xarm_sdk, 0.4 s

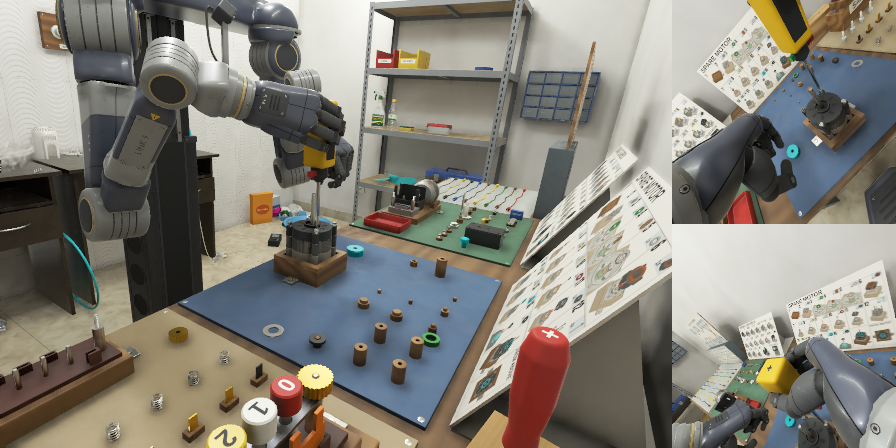R 401 -43 290, -8 94 -34, 100 9 0, 36, tips 14 21 124, 20 72 125, 4 72 125, -12 72 122, -28 69 109. L 325 101 143, 0 0 -100, -97 26 1, 9, tips 17 -30 106, 18 -65 108, 6 -43 74, -10 -40 66, -21 -39 59. Base. Camera 764 -585 332, -49 82 -32, 85 53 6
right.set_servo_cartesian([400.9, -42.7, 290.3, 179.9, -70.3, 95.3])
right.set_gripper_position(317)
right.move_thumb(14.3, 20.9, 124.3)
right.move_index(20.4, 71.6, 125.3)
right.move_middle(3.7, 71.9, 125.2)
right.move_ring(-12.4, 71.7, 122.0)
right.move_little(-27.6, 69.2, 109.2)
left.set_servo_cartesian([324.6, 100.6, 142.9, 179.7, 0.1, -105.0])
left.set_gripper_position(83)
left.move_thumb(17.4, -29.7, 106.3)
left.move_index(17.5, -64.5, 107.7)
left.move_middle(5.9, -43.4, 74.2)
left.move_ring(-9.9, -40.4, 65.6)
left.move_little(-21.3, -39.5, 59.5)
base.move(0.0, 0.0, 0.0)

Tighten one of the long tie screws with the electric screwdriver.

right.set_servo_cartesian([400.6, -42.8, 283.9, 179.8, -70.2, 95.3])
right.set_gripper_position(189)
right.move_thumb(17.0, 59.9, 109.3)
right.move_index(20.1, 50.6, 119.1)
right.move_middle(4.0, 60.4, 121.9)
right.move_ring(-12.2, 65.9, 120.3)
right.move_little(-27.3, 67.3, 109.0)
left.set_servo_cartesian([324.4, 100.6, 142.9, 179.7, 0.1, -105.0])
left.set_gripper_position(80)
left.move_thumb(17.3, -29.7, 106.1)
left.move_index(17.2, -64.4, 107.6)
left.move_middle(6.2, -43.6, 74.0)
left.move_ring(-10.0, -40.4, 65.4)
left.move_little(-21.0, -39.5, 59.6)
base.move(0.1, 0.1, 0.0)
